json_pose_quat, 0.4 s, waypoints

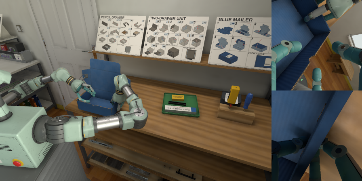R 442 -384 30, 6 19 -98, -28 -94 -20, 8, tips 0 -24 144, 6 -4 148, -3 -3 147. L 424 -217 148, -16 -78 -60, -14 -58 80, 61, tips 0 38 146, 33 -19 147, -33 -19 146. Base. Camera -418 -634 738, 84 12 -53, 11 -99 -4
{"right": {"position": [0.442, -0.384, 0.030], "rotation": [0.097, -0.984, 0.146, -0.016], "gripper": 0.008, "thumb": [0.000, -0.024, 0.144], "index": [0.006, -0.004, 0.148], "middle": [-0.003, -0.003, 0.147]}, "left": {"position": [0.424, -0.217, 0.148], "rotation": [0.446, 0.889, -0.099, -0.043], "gripper": 0.061, "thumb": [0.000, 0.038, 0.146], "index": [0.033, -0.019, 0.147], "middle": [-0.033, -0.019, 0.146]}, "base": [0.000, 0.000, 0.000]}

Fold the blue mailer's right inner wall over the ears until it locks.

{"right": {"rotation": [0.100, -0.984, 0.146, -0.017], "gripper": 0.036, "thumb": [0.000, -0.005, 0.135], "index": [-0.032, -0.018, 0.114], "middle": [0.032, -0.018, 0.115]}, "left": {"position": [0.393, -0.269, 0.148], "rotation": [0.530, 0.843, -0.075, -0.050], "gripper": 0.060, "index": [0.034, -0.019, 0.147]}}
